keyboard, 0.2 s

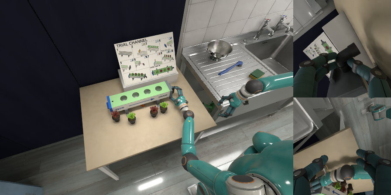R 441 790 473, -32 95 2, -8 0 -100, 64, tips 0 -41 146, 12 40 147, -12 40 147. L 175 858 689, -35 -2 94, -56 81 -20, 19, tips 0 19 144, 12 -19 146, -12 -16 145. Base. Camera 933, -2 81 59, 100 2 0

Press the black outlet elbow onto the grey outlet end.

L> x15 thumb 0 -1 -3 index 0 -2 2
